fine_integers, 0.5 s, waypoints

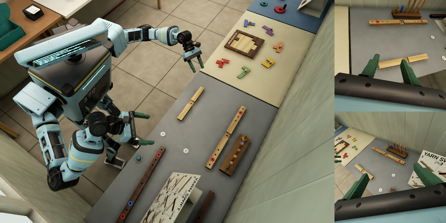R 533 -123 434, 63 53 -57, 64 -77 0, 110. L 507 468 195, 68 -37 -64, -48 -88 1, 52. Base. Camera 815 -411 1240, -27 43 -86, 87 48 -4
53341,-12266,43373,-23805,-8618,-12480,11000,50656,46819,19517,25786,-6492,12125,5215,0,0,0

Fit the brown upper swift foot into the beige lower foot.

53435,-12285,43344,-23813,-8618,-12466,11000,50711,46804,19524,25782,-6488,12140,5215,2825,4161,-3123
